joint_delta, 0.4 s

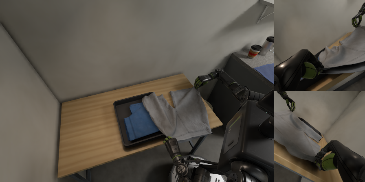R joints -4 51 34 49 111 -95 -100, 333 -555 53, 36 39 -85, 58 62 53, 0, tips 16 40 124, 22 52 126, 8 54 127, -13 47 122, -28 49 109. L joints 13 53 -61 129 -27 -21 65, 349 40 85, 42 -46 -78, -54 57 -62, 0, tips 12 -43 123, 21 -49 125, 4 -52 127, -12 -47 122, -27 -49 109. Torso joints 453. Base. Camera 305 466 1029, 37 -55 -75, -86 -52 -4

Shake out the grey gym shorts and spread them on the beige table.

R550484471423491487442500t506541475i496472486m497484491r500500500l500501500 L500501500500501499500500t510459473i496525485m501517490r500499500l500500500 B500500500
